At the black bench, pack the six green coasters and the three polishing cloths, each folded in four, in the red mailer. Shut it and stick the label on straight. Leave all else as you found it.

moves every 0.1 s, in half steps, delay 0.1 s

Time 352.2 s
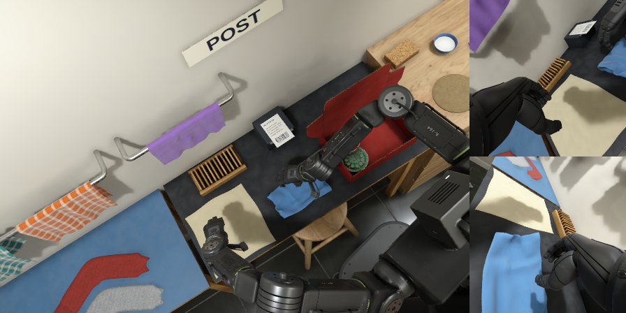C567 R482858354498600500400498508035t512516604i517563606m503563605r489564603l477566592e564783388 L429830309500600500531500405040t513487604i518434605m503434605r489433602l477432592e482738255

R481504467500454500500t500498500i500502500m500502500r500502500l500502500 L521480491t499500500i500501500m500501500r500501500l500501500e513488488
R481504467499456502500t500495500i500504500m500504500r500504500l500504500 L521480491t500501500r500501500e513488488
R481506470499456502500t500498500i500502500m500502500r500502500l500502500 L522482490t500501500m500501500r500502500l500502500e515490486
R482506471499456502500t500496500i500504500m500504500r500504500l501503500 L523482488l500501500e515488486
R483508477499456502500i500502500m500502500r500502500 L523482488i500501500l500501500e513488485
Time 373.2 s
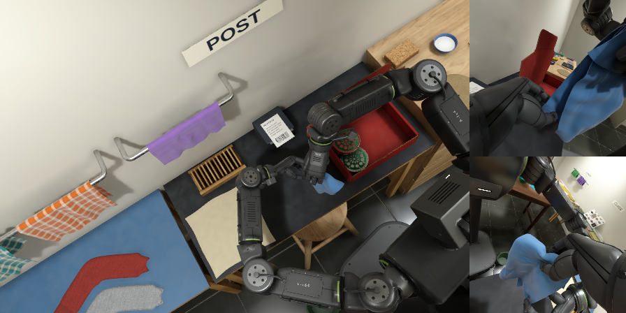C567 R508798343501600501468501405001t516538601i517553605m504551604r489547602l476549592e579766395 L499826354582550471466500406011t513472604i518449605m503448605r490449602l476447592e464802271

Lt501485495i500508498m500504499
Lt501490497m500503499r500503500
Lt501489496i499507498m500504499l501502500
Lt501488495i499509497m500504499r500502500
Lt502487494r500502500l500502500
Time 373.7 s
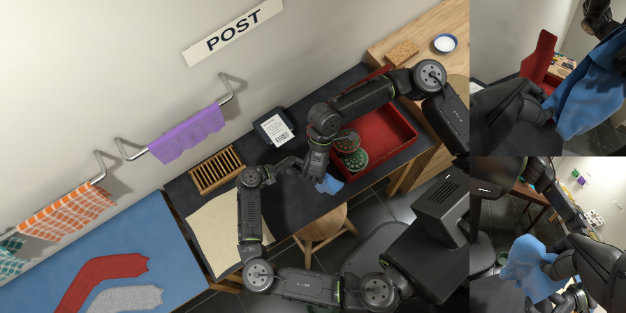C567 R508798343501600501468501405001t516538601i517553605m504551604r489547602l476549592e579766395 L499826354582550471466500406000t513463602i517454604m503453604r490454602l477453592e464802271

Li500510496m500503499r500502500l500502500
Lt502486494m500504499r500502500l500502500
hold
Li498511496r500502500l500501500
Lt501486494m501503499l500501500
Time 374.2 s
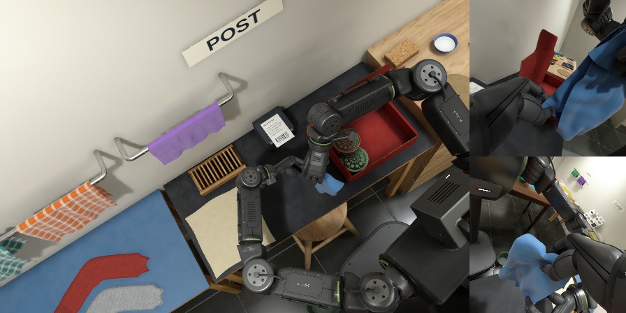C567 R508798343501600501468501405001t516538601i517553605m504551604r489547602l476549592e579766395 L499826354582550471466500406000t514462602i518454605m503455604r490457603l477456592e464802271

Ll500501500
Lt502485493i500512495r500501500l500502500
Lm500504498
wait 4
Rt499510496i500488497 Lr500501500
R504498501t498502499i500492498m500498499r500502500l500502500
R504496501t497488503i500502500m500505501r500507500l500508500 L501498498
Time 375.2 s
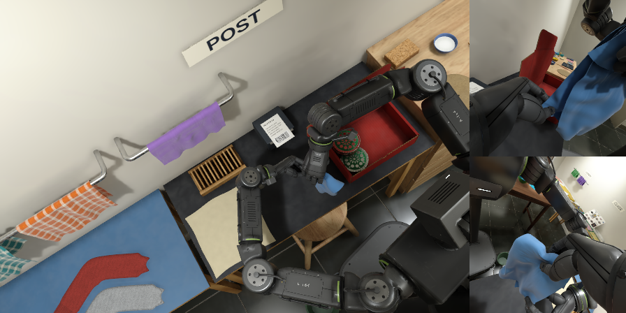C567 R508798343501600501468501405001t516538602i518553605m504551604r489547602l476549592e579766395 L499826354582550471466500406000t513462602i518454605m503456604r489459603l477458592e464802271

Rt497480503i500509500m500511501r500512500l500513500 L500498500
R506494500t497486502i500505500m500505501r500507500l500507500
R506494500t499489500i500507500m500506500r500508500l501508500 L500498500
Rt500497500i500501500m500501500r500503500l501502500 L500500500
R504496501t500494500i500506500m500507500r500507500l500507500
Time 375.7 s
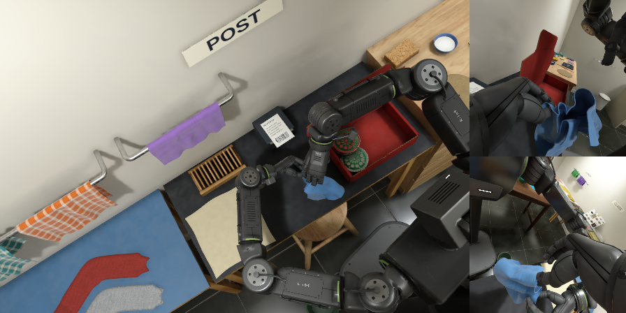C567 R508797344501600501468501405026t512520605i518559605m504559606r489558602l477560592e580766395 L498826354582550471466500406000t513462602i518454605m503456604r490460603l477458592e464802272

Rt500490500i500511500m500511500r500511500l500511500
Rt500485500i500515500m500515500r500512500l500512500
Rr500511500
Ri500506500l500504499
Rl500503499
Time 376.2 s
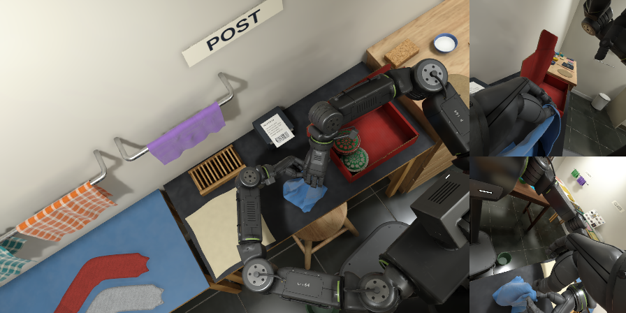C567 R509797344501600501468501405057t512505605i518574605m503574606r489573603l477575592e580766395 L498826354582550471466500406000t513462602i518454605m503456604r490460603l477458592e464802272

hold
R510494504497504500500 L496496499500500503500
R522488508494510500500 L487494499502502507500
R537480519490516499500 L476492497504502511500
R550472525487522497500 L467492498505502515500
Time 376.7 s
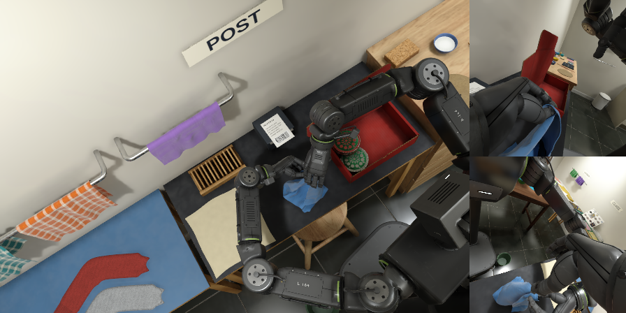C567 R510796344501600500466500406061t512502605i518576605m503576605r489576603l477578591e582766396 L497826354581551471466500406000t513462602i518454605m503456604r490460603l477458592e464801272

R550472528483528496500i500499500e569500528 L464490495507500519500
R541480523480532496500 L468488494510500522500
R531492519480534496500t500502500m500499500r500499500l500499500 L474486491510502525500
R522502514480532496500t501509500i500496500m500498499 L478482492510502525500e497474492
R517510514481532494500t501500500i499500500m500500499r500498500l500499501 L482482493510502525500i499513495e497472492
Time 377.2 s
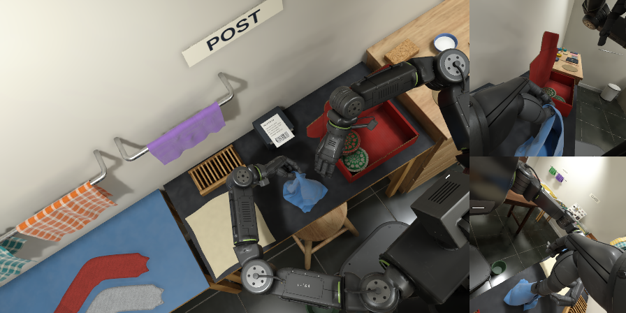C567 R519792349501599487448490415061t512503605i518576605m503576605r489576603l477577591e595766402 L489824353573563474466501406000t513462602i518454605m503456604r490460603l477458592e463798271

R515514516481532494500t500507500i500496500m500497500 L484480494512502526500e497472492
R515518516480534496500t500499500i500499500m500498501r500498500l500498501 L485480493512502526500e497476485
R514520515480534496500l500499500 L485478493512502526500
R511524515480534496500t500500499i500499500r500498500l500499500 L488478492510502525500t501485493
R510526516480534496500t500500499m500499500l499501499 L488478492510502525500
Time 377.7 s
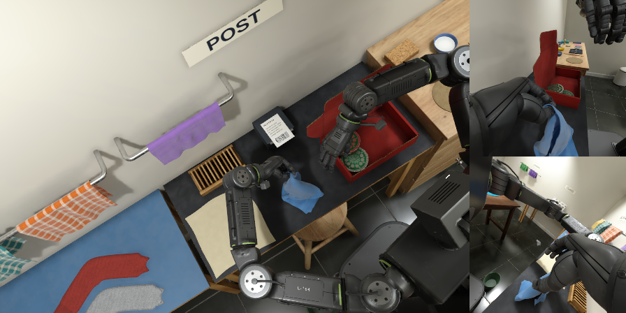C567 R522795352499596473428481433053t513507605i518572605m504573606r489574603l477574592e606770405 L485821352559578479464502407000t514462602i520455605m503456604r490460603l477458592e463792267

R508528515480534496500t500502500r500498500l500500499 L490476494510502525500
R508530515480532496500t500500501i500499500m500498500 L490476494509502526500
R508530512480532496500t500503501m500499500r500498500l500500499 L491476492509502526500l500501500
R507532514480532496500t500508500i500497500m500498500l499501499e537510503 L491476492512500526500
R505532512480534496500t500499500i500499500m500499500r500498500l499501499 L491474492512502526500
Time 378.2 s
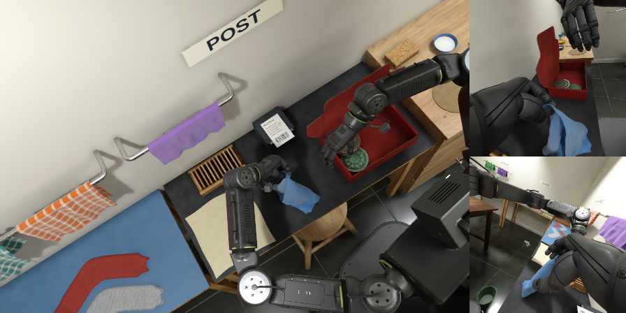C567 R523801355494591459413475457050t513509605i518571605m504571606r489571603l478570593e615774407 L481816351543589484462502407000t514461602i520455605m503456604r490460603l477458592e462788264

R504532511481534497500t500506499i500495500m500496499l499502498 L492474491512502526500
R502532510481534497500t500499500i500498500m500497500r500498500l499501499 L492474491510502525500
R502530510481532497500m500498500 L495474490510502525500t501485493
R501530508481534494500l500500499 L495474490510502528500
R498532506481534494500 L494474489512502529500
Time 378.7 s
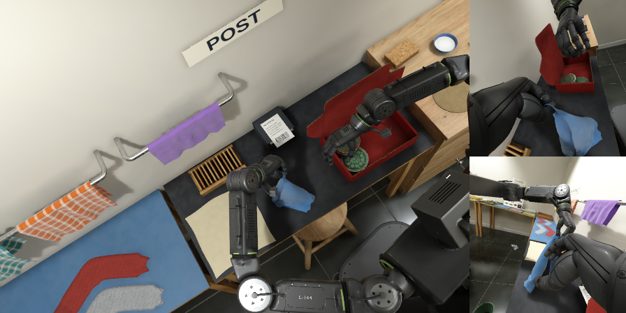C567 R523808357484584448405473484042t513512605i518567605m504568605r489569603l477569592e622775407 L479811350525597492461502408000t514461602i520455605m503456604r490460603l477459592e462784260

R493532505481534494500i500499500m500499500r500499500 L494472489512502529500m501504499
R492532503481534497500 L495470490514502530500e503480481
R489534498480532496500t500501500r500499499l500499500e468410475 L495470490514502530500r500501500e504476480
R491534495480530496500e443372456 L495470490514502530500m500504498
R490534499481532494500m500499500r500499500e430368447 L496468489512502529500i497513495
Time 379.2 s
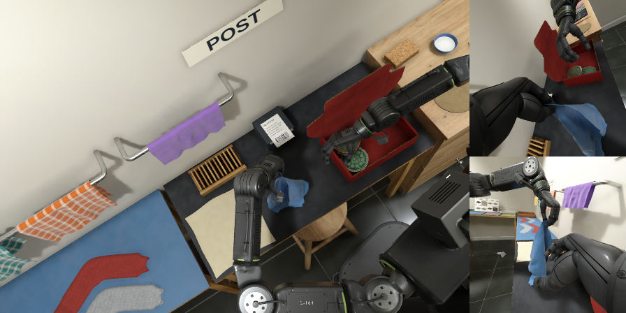C567 R521815358473576441404476512042t513512605i517566605m504567605r489567602l477569591e623769405 L477806348503600501459502409000t514461602i520454606m504457604r489460603l477459592e463780255

R488536505483536496500e430410455 L495468488512502529500
R485538508483538496500t500501500i500499500r500499500l500499500e439460476 L496468489512502532500
R485540505483536496500e446494493 L497466492512502532500t501484492i497514494
R483540501483534496500t500503500i500498500m500499500r500499500e448508499 L498466493512500532500
R484542497481534494500t500501500i500499500e448514500 L497466492514502530500
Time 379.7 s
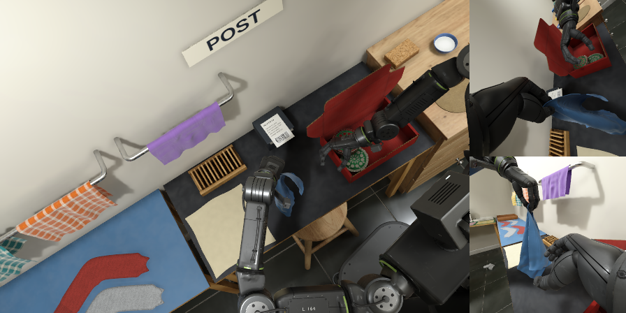C567 R517822359460568439410483539040t513513605i517566606m504566605r489566602l477568591e610752398 L474799346480597511457501410000t513461602i518454606m503457604r489461603l477459592e464776251

R484540497481534494500r500499500l500499500e446516498 L497468492514502530500
R484540497481534494500 L495466490514502530500
R484536497483532496500m500499500 L497468492512502529500
R486534498484530497500 L499472492510502528500
R489528498486526498500 L498478493509502523500
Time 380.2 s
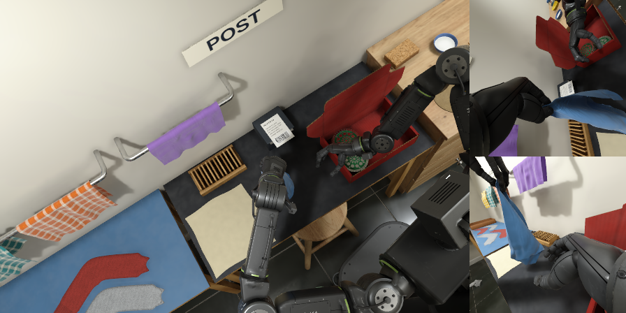C567 R513831358448561441422493562038t513514605i517565606m504565605r489565602l477567591e598755398 L472792345459589521456501410000t511461602i515454606m503457604r489461603l477459592e465774247

R493522499489520498500 L500482494507500517500
R498514499493514499500 L500488494504500511500
L503492497502500507500
R501502498
L503498500
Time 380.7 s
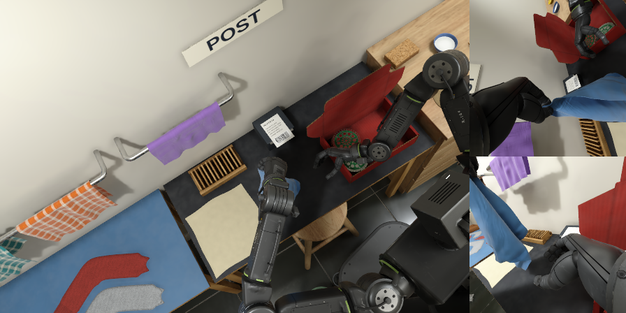C567 R511836358440558444431500573038t513514605i517565606m504564605r489565602l477567591e592758397 L471788344449582525455499410000t511461602i515454606m503457604r489461603l477459592e465773245

hold
hold
hold
hold
hold
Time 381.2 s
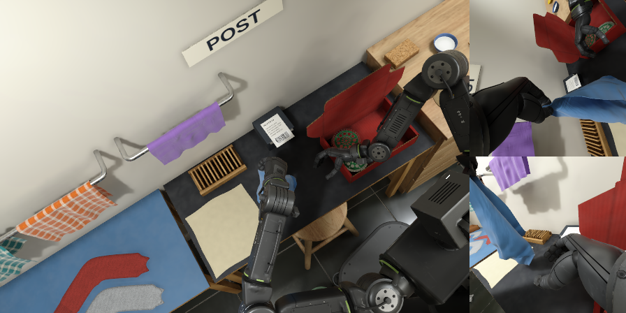C567 R510836358440558444431499573038t513514605i517565606m504564605r489565602l477567591e592758397 L471788344449582525455499411000t511461602i515454606m503457604r489461603l477459592e465773245

hold
hold
hold
hold
hold
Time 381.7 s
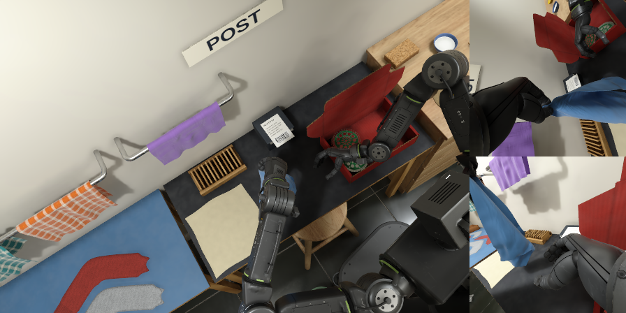C567 R510836358440558444431499573038t513514605i517565606m504564605r489565602l477567591e592758397 L471788344449582525455499411000t511461602i515454606m503457604r490461603l477459592e465773245

hold
hold
hold
hold
hold
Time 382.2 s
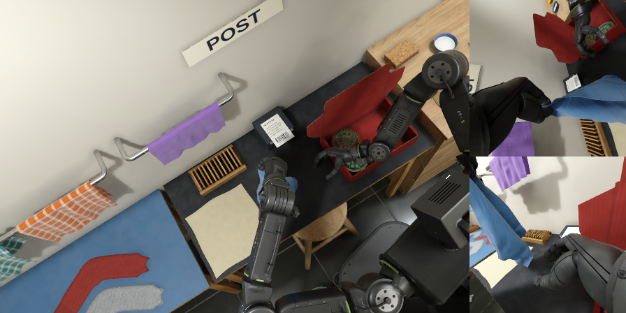C567 R510836358440558444431499573038t513514605i517565606m504564605r489565602l477567591e592758397 L471788344449582525455499411000t511461602i515454606m503457604r489461603l477459592e465773245

hold
hold
hold
hold
hold
